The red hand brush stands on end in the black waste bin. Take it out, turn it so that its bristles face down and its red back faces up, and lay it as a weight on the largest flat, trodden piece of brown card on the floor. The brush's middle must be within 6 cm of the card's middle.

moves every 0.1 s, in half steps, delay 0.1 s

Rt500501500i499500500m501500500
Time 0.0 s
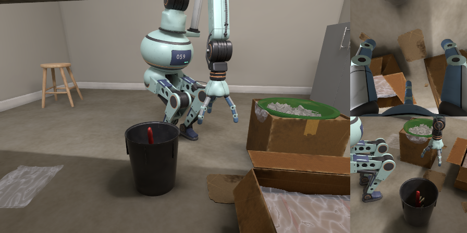C519 R542559433500600500580500559142t500418647i571541647m429541647e534417468

R496498501500506500500t500512500i490494500m510494500
R488494498500518500500
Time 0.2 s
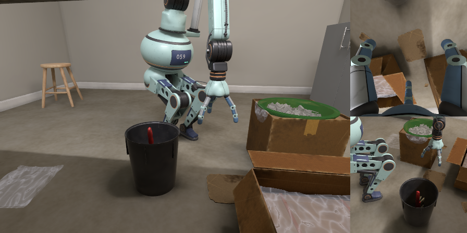C519 R542559433500600500581500559142t500419647i570540647m430540647e534417468

R475492499500532500500t500510499i491495499m509495499
R466488500501544498500t500507499i491495499m509495499
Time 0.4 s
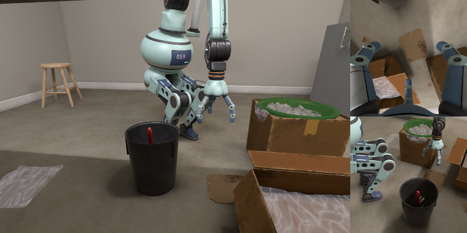C519 R540558433500600500586500552126t500429647i561535647m439535647e533416468

R460488500501552498500t500506500i490495500m510495500
R454488500501556498500t500505500i490494500m510494500
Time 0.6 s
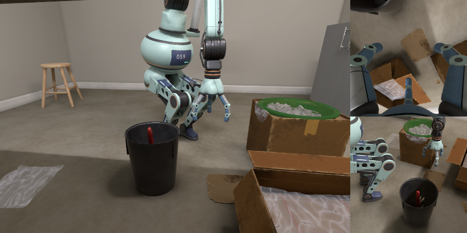C519 R536556433501600500594499535116t500433646i556533646m444533646e531415468

R451490504501558498500t500506500i489494500m511494500
R451490504501556498500t500507500i490494500m510494500
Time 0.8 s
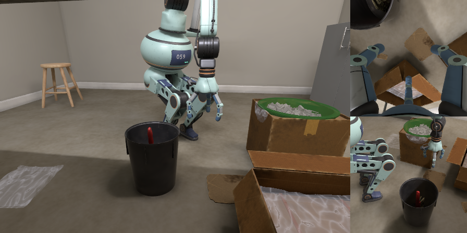C519 R530555433502600500599498514104t500436647i550529647m450529647e528413467

R451492504501556498500t500508500i490494500m510494500
R450494506503558499500t500508500i490494500m510494500
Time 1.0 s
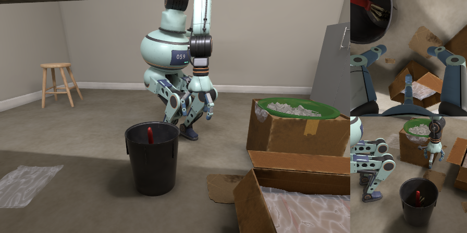C519 R525554434503600499600497492092t500441647i544526647m456526647e525411466

R450496507503556499500t500509500i490494500m510494500
R448496507503556497500t500509500i496497500m504497500
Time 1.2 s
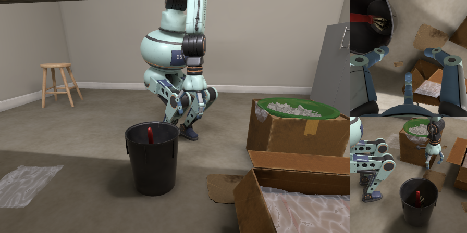C519 R521554434503600499597497476082t500445647i540523647m460523647e521410466

R449498509503556497500t500510500i496497500m504497500
R449500509503556497500t500512500i497498500m503498500
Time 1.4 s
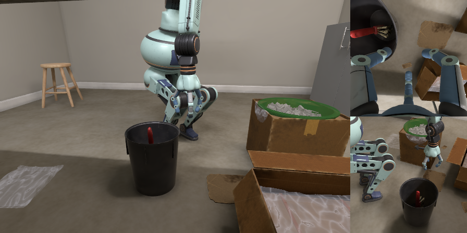C519 R514553435505600500587496450070t500452647i535520647m465520647e517410465

R449502509503556497500t500504500i493496499m507496499
R448502511504556495500t500514497i479488493m521488493
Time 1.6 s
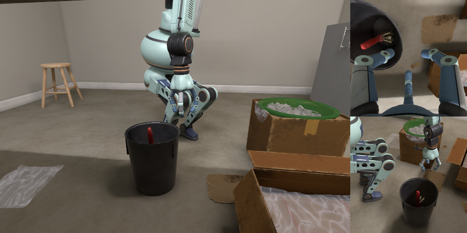C519 R508553436506600500574495433062t500459647i533519647m467519647e513409465

R448504511506556495500t500505499i494497499m506497499
R448506511506556495500t500516496i486492495m514492495
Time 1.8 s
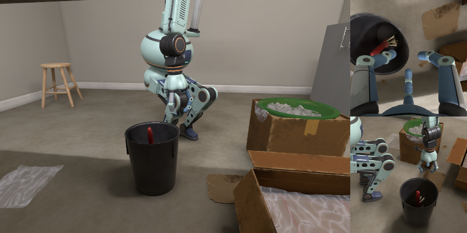C519 R503554437508600500558495419042t500465645i523513644m477513644e509409464

R451506510504556495500t500497501i511507503m489507503
R453508511504556495500t500495502
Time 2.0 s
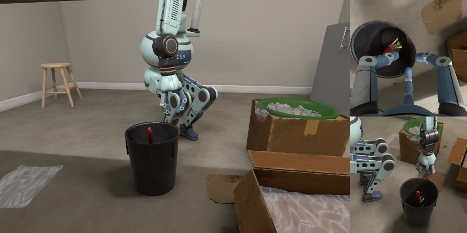C519 R497554438510600500539496408033t500471644i519511643m481511643e504410464

R452510512506556495500
R452510512506556495500
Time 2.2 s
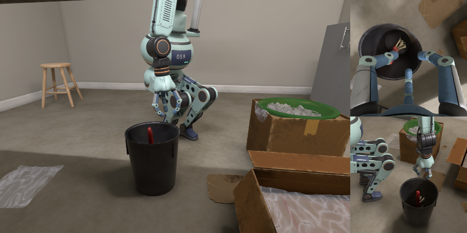C519 R492555440512599499518497402052t500465646i529517646m471517646e500411464

R457512510504556495500
R459514510504556495500
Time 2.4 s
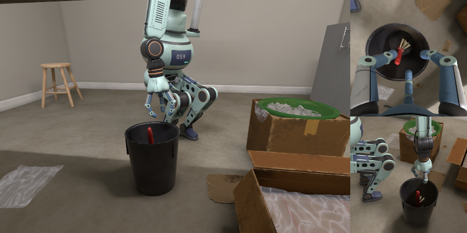C519 R487556441514599499497499400057t500463647i531518646m469518646e495412464

R459514510506556495500
R464514510506556495500
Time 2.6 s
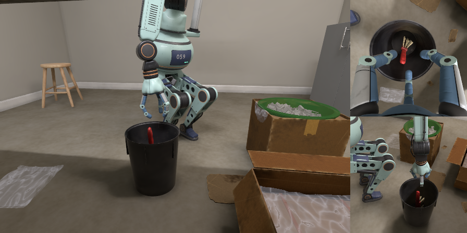C519 R482558442515599497475501403057t500463647i532519646m468518646e491413464

R467516511508552496500
R472516510507546498500
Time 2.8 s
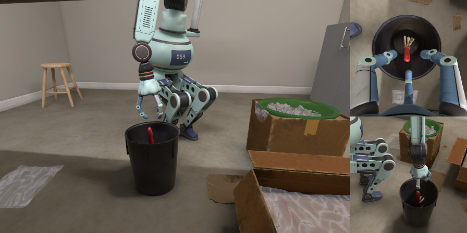C519 R478560443516599496455504411057t500463647i532519646m468518646e487415464

R479512506505536497500
R486508504505526497500
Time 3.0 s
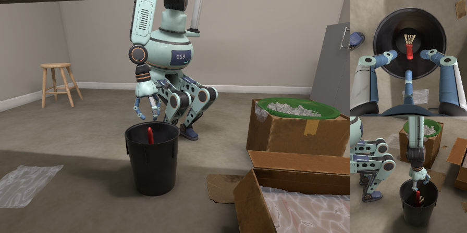C519 R475561444517599496441507419057t500463647i532519646m468518646e485417464

R493504502503514499500
R498502499500504500500
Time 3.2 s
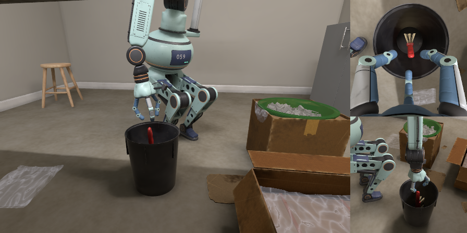C519 R474562444518598496435509425057t500463647i532519646m468518646e483418465

hold
R500500500
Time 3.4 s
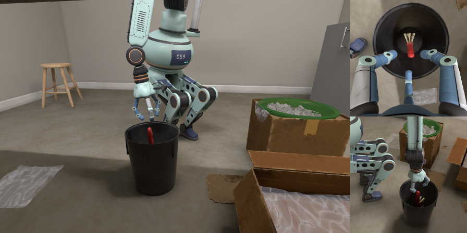C519 R474562444517598496434509425057t500463647i532519646m468518646e483418465

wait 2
R497516495500498500500t500501500
R495532490500496500500t500506499i494496499m506496499
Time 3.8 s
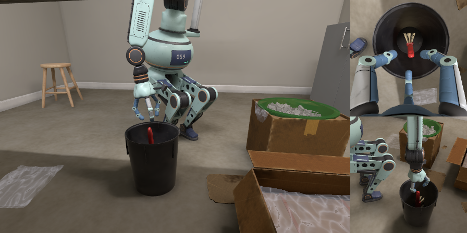C519 R474562444517598496434509425057t500463647i532519646m468518646e483418465

R496548492500492500500t500505500i497498500m503498500
R497556495500490500500t500505500i497498500m503498500
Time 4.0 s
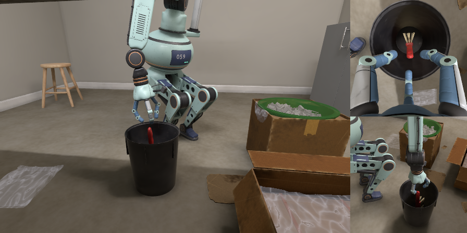C519 R473566443518598497435509424055t500465647i531518646m469518646e482422464

R498556499t500504501i497498501m503498501
R500548500499498502500t500505500
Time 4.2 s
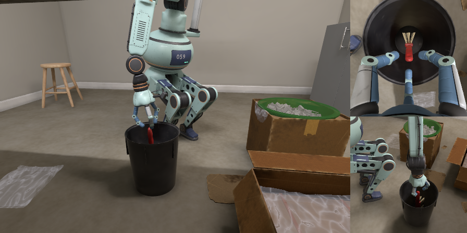C519 R473572443518598498438509422049t500468646i528516646m472516646e482428464

R500538500t500505500i496498500m504498500
R501530498i496497500m504498500
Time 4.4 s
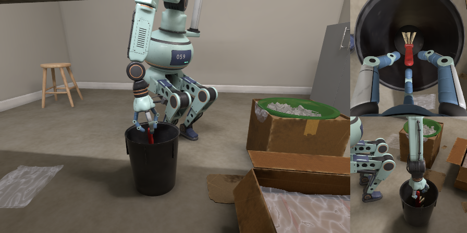C519 R473577443517598498439509421044t500471647i527515647m473515647e482434464

R500516500t500503499i496498499m504498499
Rt500510496i488493495m512493495
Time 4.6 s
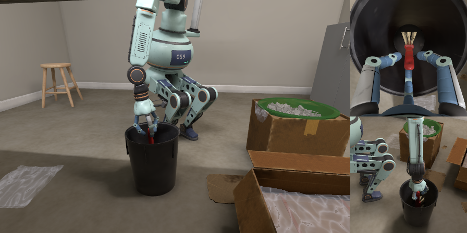C519 R473581443517599498439509421039t500474647i525514647m475514647e482437465

Rt500504499i496498499m504498499
Rt500507498i491495497m509495497
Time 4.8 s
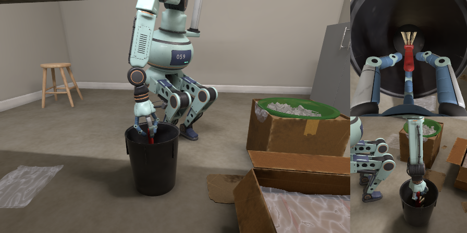C519 R473581443517599498439509421031t500477645i521512645m479512645e482437465

Rt500495502i505502502m499500503
Rm500500502
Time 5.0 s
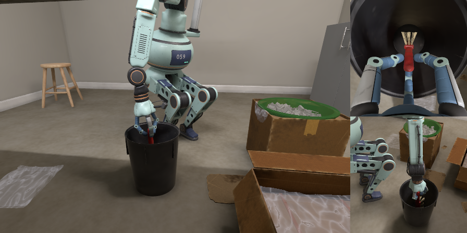C519 R473581443517599498439509421025t500480645i518511645m483510644e482437465

Rt500501500i498498500m501500500
Rt500512495i485491493m512493493
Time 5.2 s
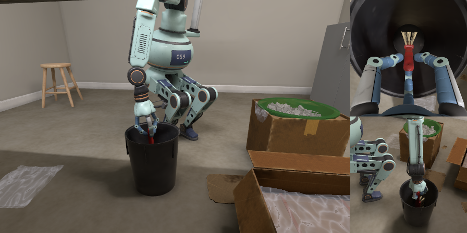C519 R473581443517599497439509421028t500477646i520512646m483510646e482437465

Rt500520491i476486486m521488486
Ri480488489m518489489
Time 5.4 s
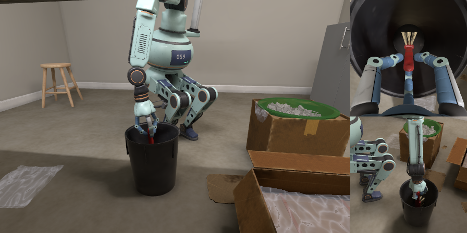C519 R473581443517599498439509421022t500480645i517510645m485509644e482437465

Rt500511496i486491493m512493494
Rt500511495
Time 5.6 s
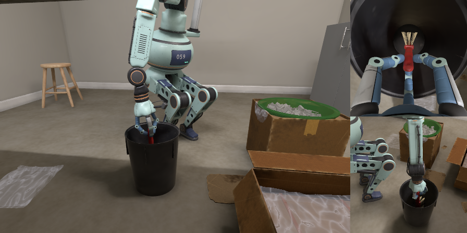C519 R473581443517599498439509421019t500481645i516510644m487508643e482437465

R500500500
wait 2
R500476500
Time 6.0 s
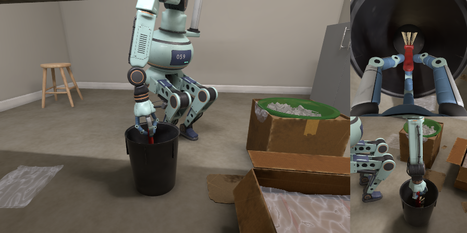C519 R473581443517599497439509421019t500481645i516510645m486508644e482437465

R500448500499498502500
R499418497501488504500t500513494i484489490m515492491
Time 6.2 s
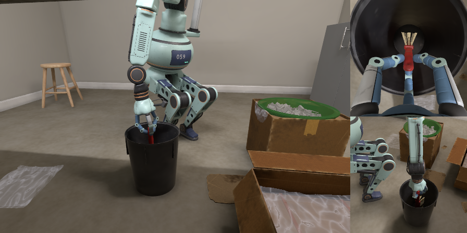C519 R473578443517599497439508421020t500481645i516510645m486508644e482435464

R501392498501478504500t500512494i485489491m513493492
R501376498501468504500t500514493i483488489m516492490
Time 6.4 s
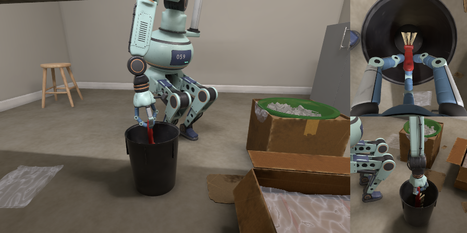C519 R473568443515599498443507418019t500481645i516510645m487508644e483427464

R500372500500460506500t500516492i480486487m518490489
R500376500502456507500t500517491i479486486m519490488
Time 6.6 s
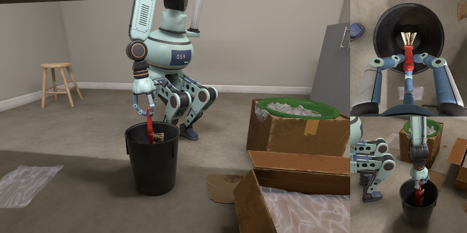C519 R473554442513599500455506411019t500481645i516510645m487508644e485414465

R501378498500452506500
R500384500501452504500m518490488
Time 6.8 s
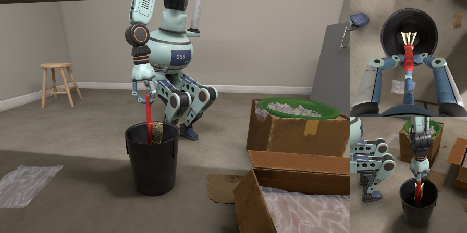C519 R473544443511599501466505406019t500481645i516509645m487508644e487402467

R502388501501452504500
R502396501501452504500
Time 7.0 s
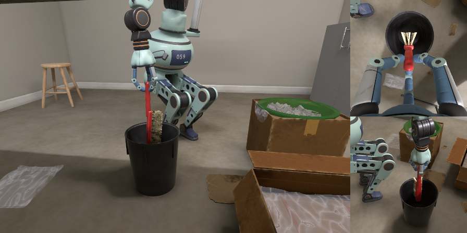C519 R473528443508600503488504401019t500481645i516509645m487508644e489391471

R504402499500452506500
R511414499503454509500
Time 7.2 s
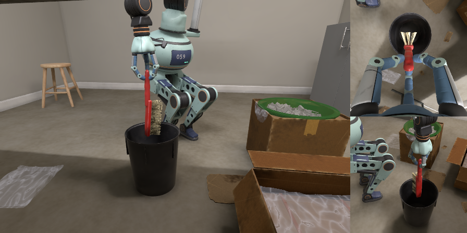C519 R473517443506600503506503400019t500481645i516509645m487508644e492381476

R521424498504454514500
R534442498504456516500
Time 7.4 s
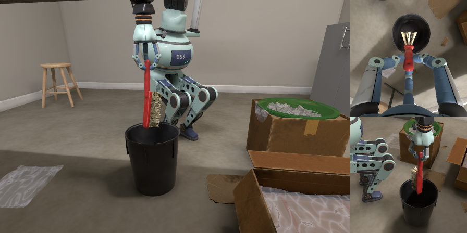C519 R475508443501600505523505403019t500481645i516509645m487508644e496374480

R547458498502456520500
R563472500499456518500
